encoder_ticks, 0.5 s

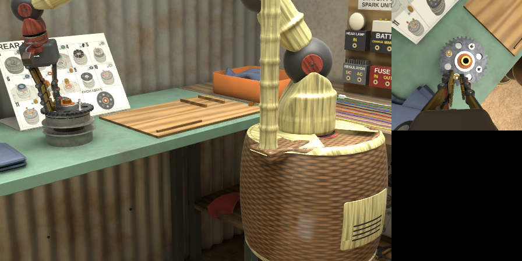R joints -55 34 20 59 -13 72 98, 489 543 966, 12 -20 -97, -63 -78 8, 14. Torso joints 152. Base. Camera -975 1071 1306, 79 -55 -27, -57 -82 -1
1426,2438,2272,2724,1898,2871,3160,14,152,0,0,2048

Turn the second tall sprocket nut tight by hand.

1426,2438,2274,2721,1897,2872,3239,9,152,0,0,2048
